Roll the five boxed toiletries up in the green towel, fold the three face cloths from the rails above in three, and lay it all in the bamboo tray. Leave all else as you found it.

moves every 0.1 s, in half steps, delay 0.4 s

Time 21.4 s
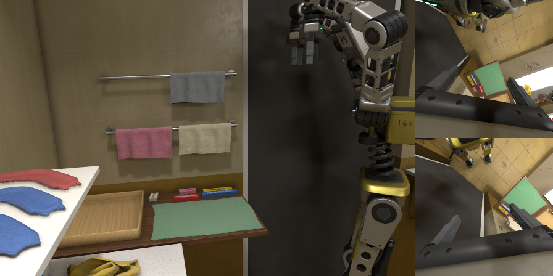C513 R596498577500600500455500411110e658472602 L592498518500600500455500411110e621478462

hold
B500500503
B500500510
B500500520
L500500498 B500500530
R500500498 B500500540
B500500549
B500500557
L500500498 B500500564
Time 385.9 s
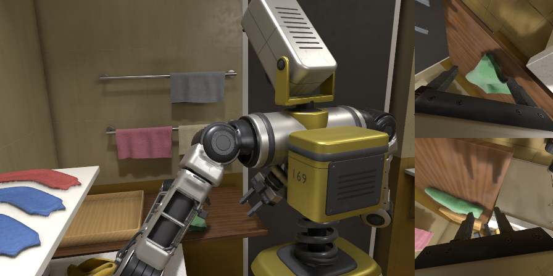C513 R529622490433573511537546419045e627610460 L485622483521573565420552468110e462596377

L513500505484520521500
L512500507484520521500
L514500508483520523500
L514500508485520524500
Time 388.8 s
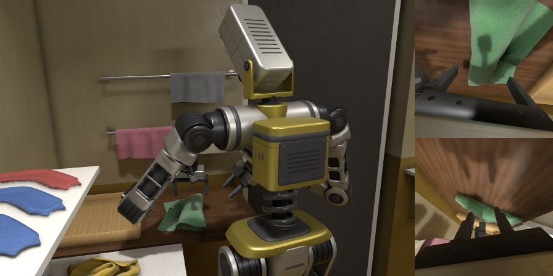C513 R515622528433573511537546419045e614610498 L480622525500595531400500500110e443598453

L502520501497502501495
L504532500496502500500
L504538500494502499500
L504544502496502500500
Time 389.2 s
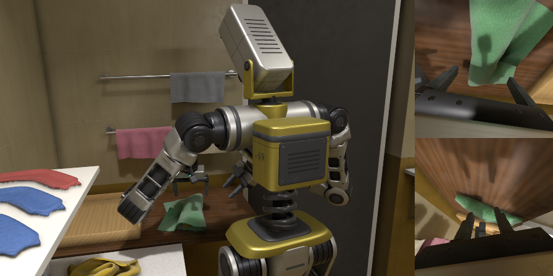C513 R515622528433573511537546419045e614610498 L480623525500595531400500500110e443598452

L501546503497502501496
L499542502
L499536502
L499528502
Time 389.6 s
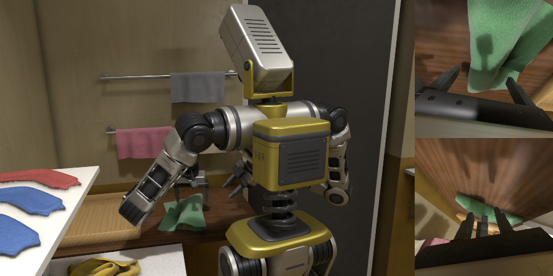C513 R515622528433573511537546419045e614610498 L480630525500596528400500501105e444599452

L499520502
hold
hold
hold
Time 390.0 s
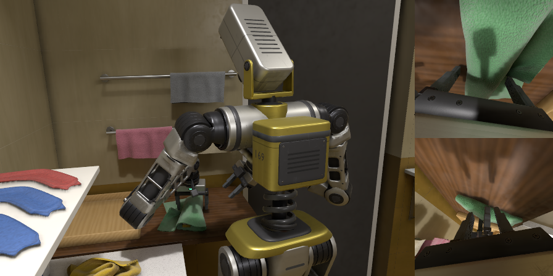C513 R515622528433573511537546419045e614610498 L480638526500596527400500502101e445600450

hold
L501500498
hold
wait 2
L500500500500500500497
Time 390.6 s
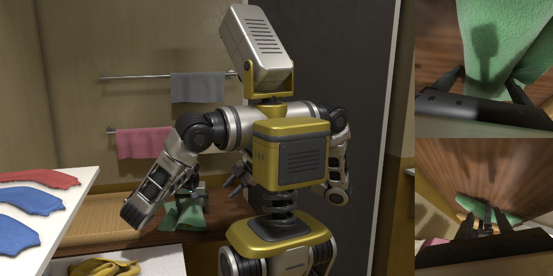C513 R515622528433573511537546419045e614610498 L480640526500596527400500502101e445601449

hold
L500500500500500500497
hold
L500500500500500500497
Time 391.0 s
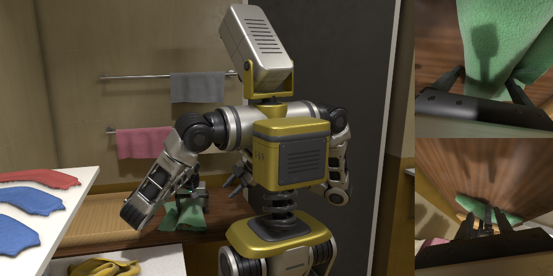C513 R515622528433573511537546419045e614610498 L480640525500596527400500502100e445601449

hold
L500500500500500500497
hold
L500500500500500500497
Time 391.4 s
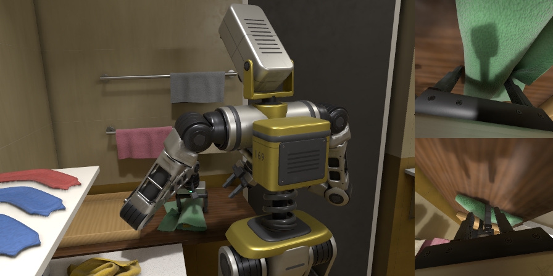C513 R515622528433573511537546419045e614610498 L480640525500596527400500502092e445601449

hold
L500500500500500500497
hold
L500500500500500500497
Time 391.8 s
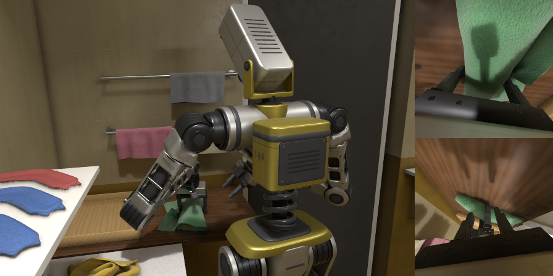C513 R515622528433573511537546419045e614610498 L480640525500596527400500502089e445601449

hold
L500500500500500500497
hold
L500500500500500500497
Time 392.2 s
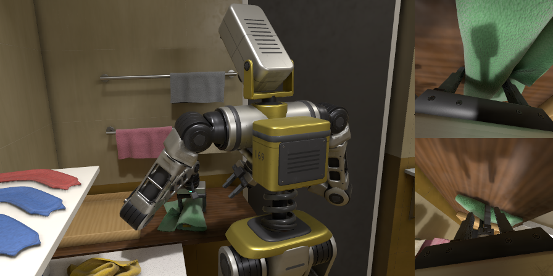C513 R515622528433573511537546419045e614610498 L480640525500596527400500502083e445601449

hold
L501500498500500500497
hold
L500502500500500500497
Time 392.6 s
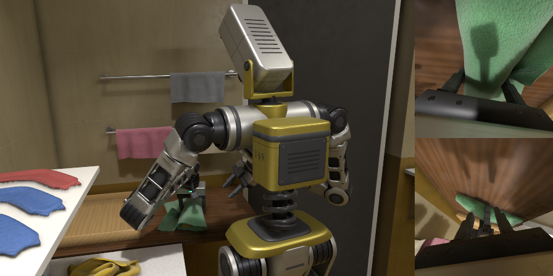C513 R515622528433573511537546419045e614610498 L480640525500596527400500502077e445601449

hold
L500500500500500500497
hold
hold
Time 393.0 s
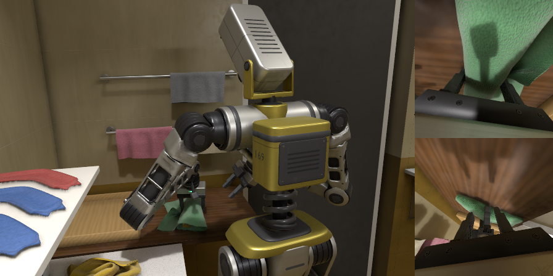C513 R515622528433573511537546419045e614610498 L480640525500596528400500502070e445601449

hold
hold
hold
L500500500498500499500
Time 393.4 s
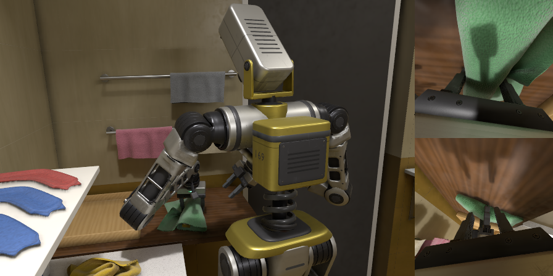C513 R515622528433573511537546419045e614610498 L480640525500596528400500502069e445601449

L500496500
L500492500496500500500
L500488500493500501500
L500486500491500500497
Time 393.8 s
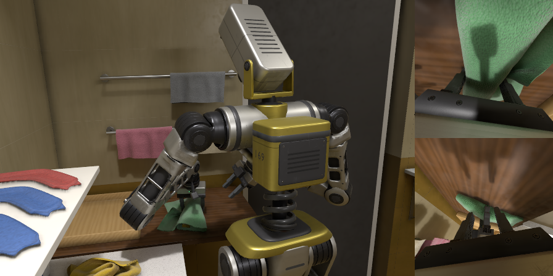C513 R515622528433573511537546419045e614610498 L480640525500596528400500502069e445601449

L500484500491500500500
L500484500493500501500
L499486502496500500497
L500490500496500500500
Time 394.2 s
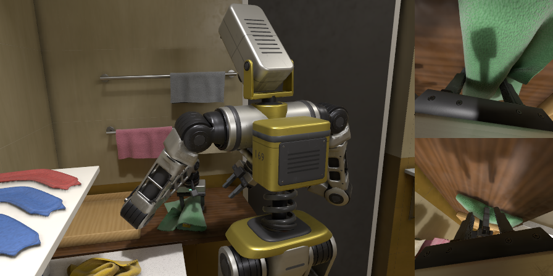C513 R515622528433573511537546419045e614610498 L480638525500597524400500502068e445601452

L500494500496500500497
hold
L500498500500500500497
hold
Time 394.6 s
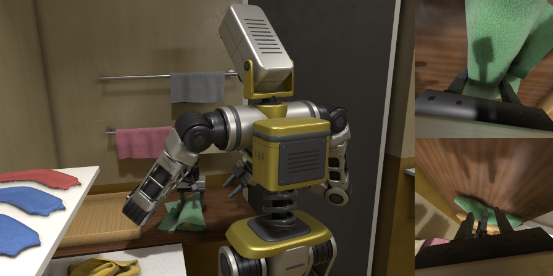C513 R515622528433573511537546419045e614610498 L480635525501598519400500502063e446600454

L500500500
hold
hold
hold
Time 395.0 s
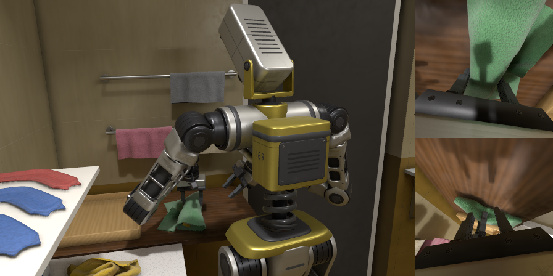C513 R515622528433573511537546419045e614610498 L480634525501598517400500502058e446600456

L500500500500500500527
hold
hold
hold
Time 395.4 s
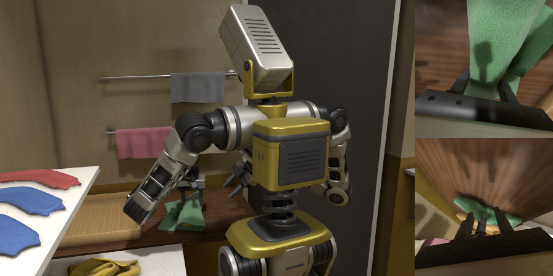C513 R515622528433573511537546419045e614610498 L480634525501598518400500502057e446600456

L500500500500500500519
hold
hold
hold
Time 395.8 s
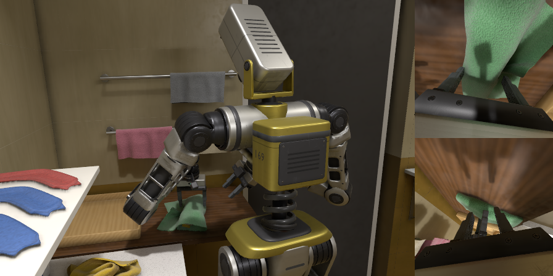C513 R515622528433573511537546419045e614610498 L480634525501598518400500502084e446600456

L499500497
L500500491
L501500482497500501500
L499500477496500500500
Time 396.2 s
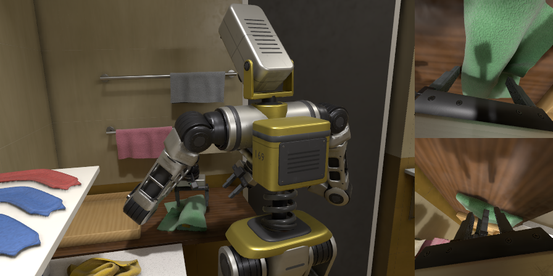C513 R515622528433573511537546419045e614610498 L480634525501598518400500502103e446600456

L499502477496500500500
L499502481
L499506488497500501497
L498514495
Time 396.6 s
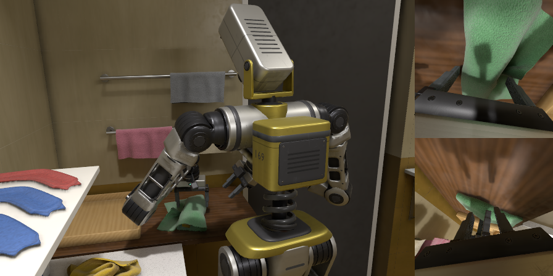C513 R515622528433573511537546419045e614610498 L480634523500599516400500502103e445600454

L500520500
L500524500
L500524500500500500497
L500520500500500500509
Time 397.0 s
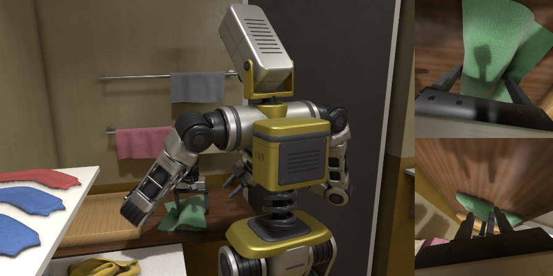C513 R515622528433573511537546419045e614610498 L480636519500599514400500502100e445600452

L500514500
hold
hold
hold
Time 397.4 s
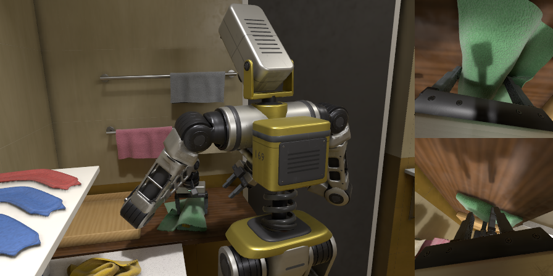C513 R515622528433573511537546419045e614610498 L480640519500599514400500502098e445601450

hold
hold
hold
hold
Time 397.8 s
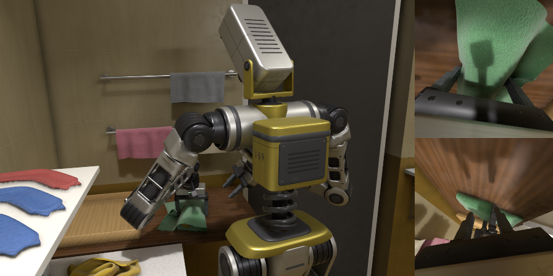C513 R515622528433573511537546419045e614610498 L480641519500599514400500502100e445601450

L499500502
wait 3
L502500501500500500497
hold
L500500500500500500497
hold
L500500500500500500497
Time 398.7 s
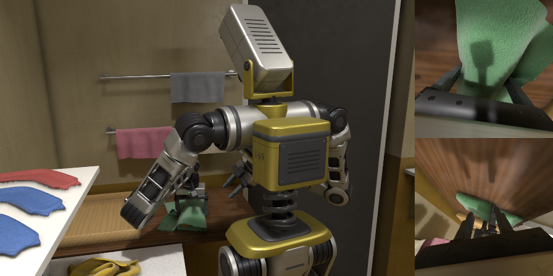C513 R515622528433573511537546419045e614610498 L480641519500599514400500502100e445601450

hold
hold
hold
L498500499500500500497
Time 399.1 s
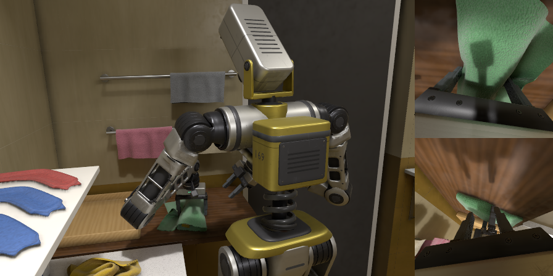C513 R515622528433573511537546419045e614610498 L480641520500599514400500502093e445601450

hold
L500502500500500500497
hold
hold
hold
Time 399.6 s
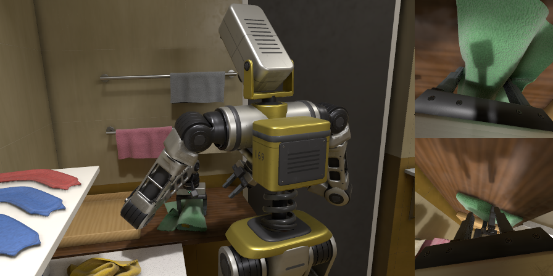C513 R515622528433573511537546419045e614610498 L480641520500599514400500502088e445601450

L500500500500500500497
hold
L500500500500500500497
hold
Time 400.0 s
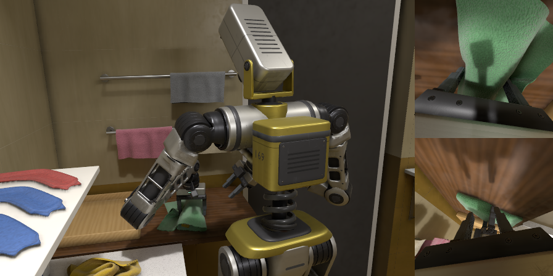C513 R515622528433573511537546419045e614610498 L480641520500599514400500502085e445601450

L500500500500500500497
hold
hold
hold
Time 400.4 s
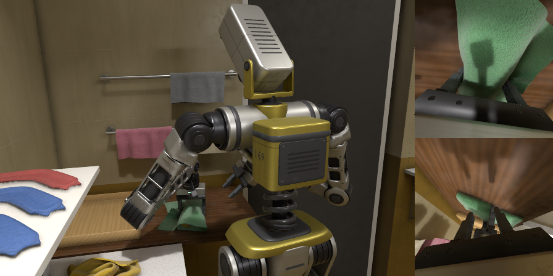C513 R515622528433573511537546419045e614610498 L480641520500599514400500502079e445601450

L500500500500500500497
hold
L500500500500500500497
hold
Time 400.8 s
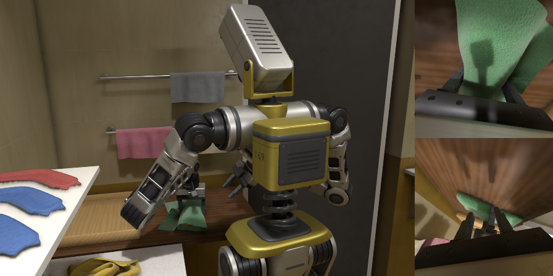C513 R515622528433573511537546419045e614610498 L480641520500599514400500502076e445601450

L500500500500500500497
hold
hold
hold
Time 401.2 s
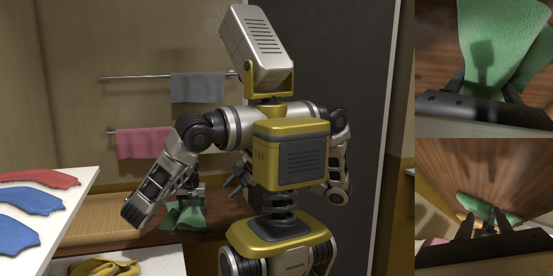C513 R515622528433573511537546419045e614610498 L480641519500599514400500502072e445601450

hold
hold
hold
hold
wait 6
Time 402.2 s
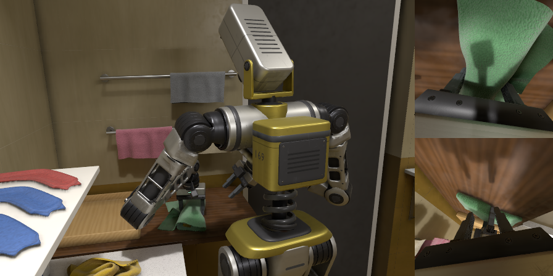C513 R515622528433573511537546419045e614610498 L480641519500599514400500502071e445601450

L500496500
L500494500
L499492502
L500490500
L500486500
L500486500
L500484500
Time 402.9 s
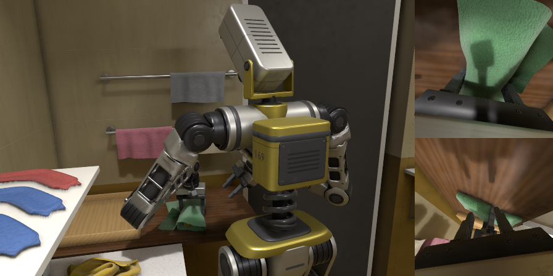C513 R515622528433573511537546419045e614610498 L480641519500599514400500502071e445601450

L500484500
L500486500
L500486500
L500486500
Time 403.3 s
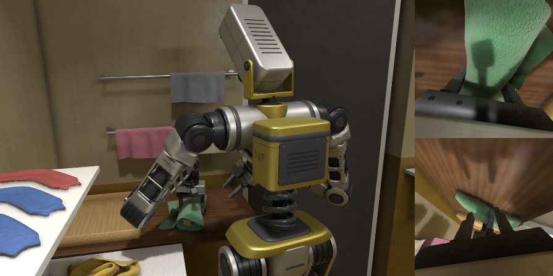C513 R515622528433573511537546419045e614610498 L480638520500599514400500502071e445600451

L500488500
L500492500
L500494500
hold
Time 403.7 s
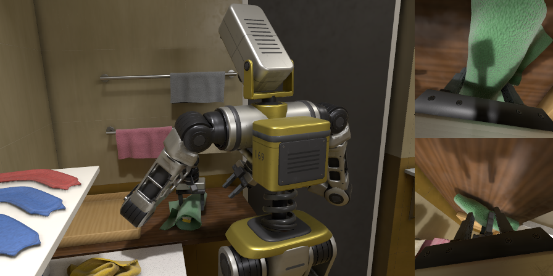C513 R515622528433573511537546419045e614610498 L480635520500599514400500502071e445600452

hold
L500500500500500500497
hold
hold
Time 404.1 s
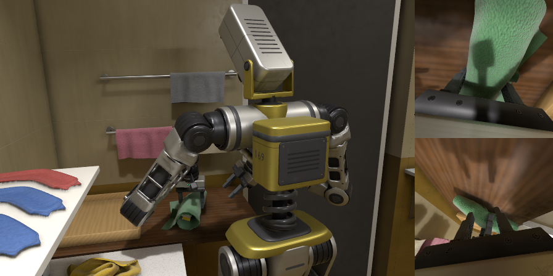C513 R515622528433573511537546419045e614610498 L480633519500599514400500502071e444600452

hold
hold
hold
hold
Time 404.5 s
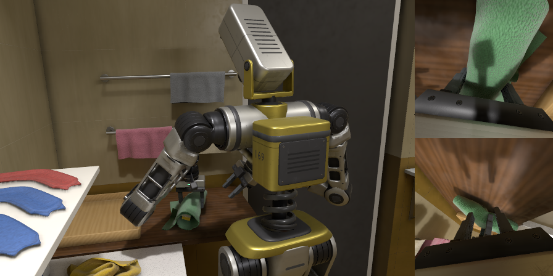C513 R515622528433573511537546419045e614610498 L480633520500599514400500502070e444600452

hold
hold
hold
hold
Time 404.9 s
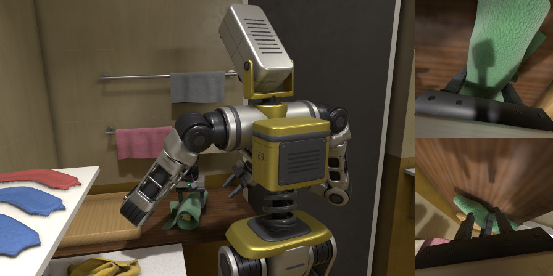C513 R515622528433573511537546419045e614610498 L480634520500599514400500502070e445600452

hold
hold
hold
hold
